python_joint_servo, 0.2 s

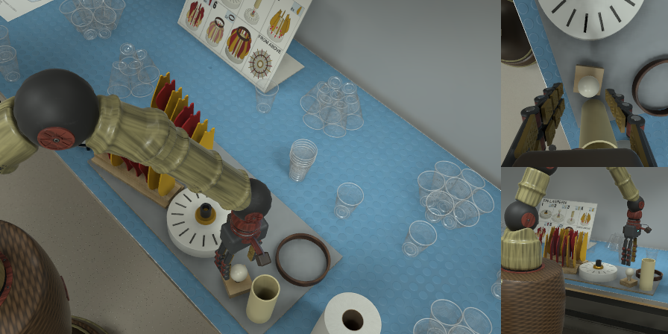R joints 16 23 26 91 1 41 -112, 590 -156 975, -1 1 -100, 100 9 -1, 65. Torso joints 291. Base. Camera 293 -598 2096, 32 49 -81, 90 -44 9
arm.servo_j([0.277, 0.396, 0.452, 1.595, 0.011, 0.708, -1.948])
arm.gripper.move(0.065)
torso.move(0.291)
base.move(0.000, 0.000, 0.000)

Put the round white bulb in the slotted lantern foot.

arm.servo_j([0.275, 0.394, 0.453, 1.597, 0.005, 0.702, -1.934])
arm.gripper.move(0.058)
